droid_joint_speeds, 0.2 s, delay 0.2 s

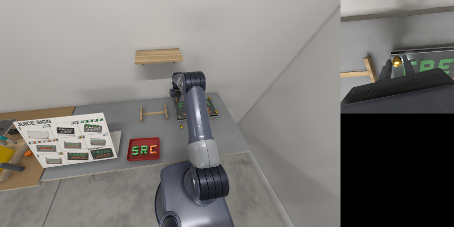R joints 0 68 47 0 65 168, 681 -4 57, 1 0 -100, 21 -98 0, 32. Torso joints 590. Base. Head -8 52. Camera 16 143 749, 61 -9 -79, -14 -99 0

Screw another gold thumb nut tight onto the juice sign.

[0.01, 0.00, 0.02, 0.02, -0.02, -2.09, 0.71, 0.000, 0.000, 0.000, 0.00, 0.00, 0.00]
